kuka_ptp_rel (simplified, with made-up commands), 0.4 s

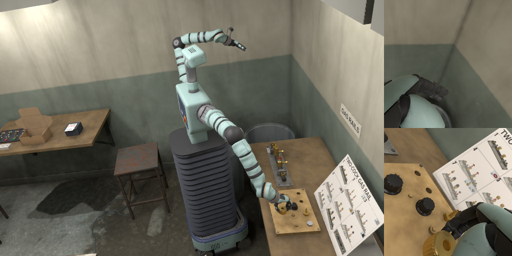R joints 50 104 -125 76 38 39 46, 222 -688 74, 0 -1 -100, 100 -2 0, 32, tips 13 16 104, 18 61 105, 3 60 105. L joints 9 145 25 111 -82 65 -59, 426 236 598, 65 -54 -53, -41 -84 36, 81, tips 13 10 103, 18 -89 104, 3 -89 105. Torso joints 374. Base. Camera -292 -1665 1287, 12 84 -53, 96 -24 -16

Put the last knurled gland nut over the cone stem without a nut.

R: PTP_REL {A1 8.77, A2 8.42, A3 6.89, A4 14.82, A5 -29.29, A6 -7.11, A7 15.58}
R: GRIP(16.6)
R: SET_thumb({thumb_x 0.0, thumb_y 4.3, thumb_z -1.0})
R: SET_index({index_x -0.3, index_y -3.0, index_z -1.0})
R: SET_middle({middle_x 0.0, middle_y -1.0, middle_z -1.0})
L: PTP_REL {A1 -0.12, A2 0.17, A3 0.13, A4 -0.02, A5 0.06, A6 -0.04, A7 0.11}
